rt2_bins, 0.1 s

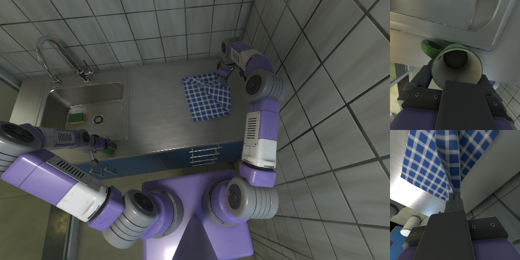R 606 -248 155, 0 0 -100, 76 -65 0, 2. L 363 405 51, 15 1 -99, 3 -100 0, 91. Camera 29 -9 884, 40 -6 -91, -15 -99 0

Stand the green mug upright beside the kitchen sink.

0 128 128 128 128 128 128 247 128 128 128 128 128 128 1
